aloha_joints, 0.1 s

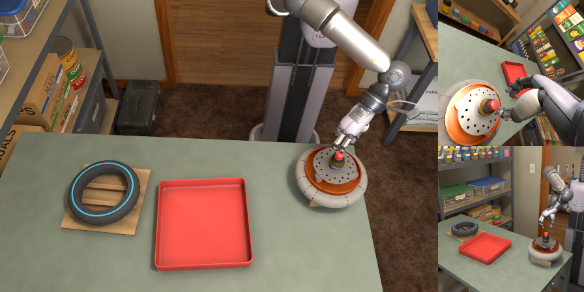R joints 127 1 51 73 -78 -83 110, 570 -2 232, 0 0 -100, 62 -78 0, 33, tips 12 17 104, 20 62 105, 5 62 105, -9 34 56. Torso joints 831. Base. Camera 1129 -301 984, -58 -3 -81, -5 100 0
[2.215, 0.019, 0.888, 1.282, -1.354, -1.452, 1.923, 0.41, 0.012, 0.017, 0.104, 0.020, 0.062, 0.105, 0.005, 0.062, 0.105, -0.009, 0.034, 0.056, 0.831, 0.000, 0.000, 0.000]

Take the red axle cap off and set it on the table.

[2.167, 0.029, 0.856, 1.350, -1.401, -1.381, 2.012, 0.41, 0.013, 0.017, 0.104, 0.020, 0.062, 0.105, 0.005, 0.062, 0.105, -0.009, 0.034, 0.055, 0.830, 0.000, 0.000, 0.000]
